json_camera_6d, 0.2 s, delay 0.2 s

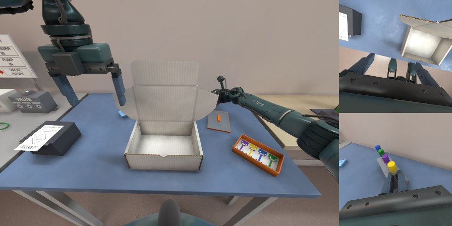R 173 -94 710, -62 -8 78, 74 -40 54, 13. L -178 -32 303, 0 80 61, 100 0 0, 110. Base. Head 0 37. Camera 1251, 0 -80 -60
{"right": {"position": [0.173, -0.094, 0.710], "rotation": [-0.266, -0.914, -0.307, 0.738, -0.398, 0.544], "gripper": 0.013}, "left": {"position": [-0.178, -0.032, 0.303], "rotation": [0.000, -0.606, 0.796, 1.000, 0.000, -0.001], "gripper": 0.110}, "base": [0.000, 0.000, 0.000], "head": [0.001, 0.649]}

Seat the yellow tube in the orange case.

{"right": {"position": [0.175, -0.115, 0.690], "rotation": [-0.263, -0.921, -0.288, 0.745, -0.383, 0.547], "gripper": 0.010}, "left": {"position": [-0.178, -0.032, 0.302], "rotation": [0.000, -0.606, 0.796, 1.000, 0.000, 0.000], "gripper": 0.110}, "base": [0.000, 0.000, 0.000], "head": [0.001, 0.649]}
